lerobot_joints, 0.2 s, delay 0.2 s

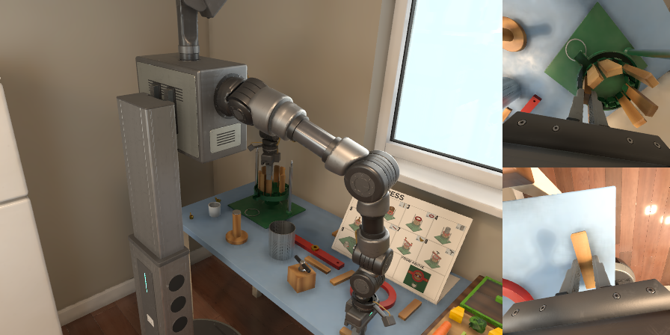R joints 31 74 -115 79 -8 -3 3, 157 -631 774, 0 0 -100, -100 -8 0, 23. L joints 84 5 -122 87 -57 -4 111, 489 71 945, 1 0 -100, 88 48 0, 11. Torso joints 925. Base. Camera -642 -1034 1667, 62 67 -40, 74 -68 1
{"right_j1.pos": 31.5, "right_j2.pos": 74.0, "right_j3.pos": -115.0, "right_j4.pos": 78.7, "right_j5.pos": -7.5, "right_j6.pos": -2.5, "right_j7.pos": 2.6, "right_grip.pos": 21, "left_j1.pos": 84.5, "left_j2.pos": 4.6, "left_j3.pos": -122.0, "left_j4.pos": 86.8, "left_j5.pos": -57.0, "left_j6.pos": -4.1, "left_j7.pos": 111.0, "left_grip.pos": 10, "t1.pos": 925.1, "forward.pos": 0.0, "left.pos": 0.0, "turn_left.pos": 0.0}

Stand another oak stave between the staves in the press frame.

{"right_j1.pos": 35.0, "right_j2.pos": 79.7, "right_j3.pos": -113.5, "right_j4.pos": 87.3, "right_j5.pos": -11.7, "right_j6.pos": -4.5, "right_j7.pos": 0.9, "right_grip.pos": 0, "left_j1.pos": 84.3, "left_j2.pos": 4.7, "left_j3.pos": -122.1, "left_j4.pos": 86.7, "left_j5.pos": -56.8, "left_j6.pos": -4.2, "left_j7.pos": 110.9, "left_grip.pos": 24, "t1.pos": 924.8, "forward.pos": 0.0, "left.pos": 0.0, "turn_left.pos": 0.0}
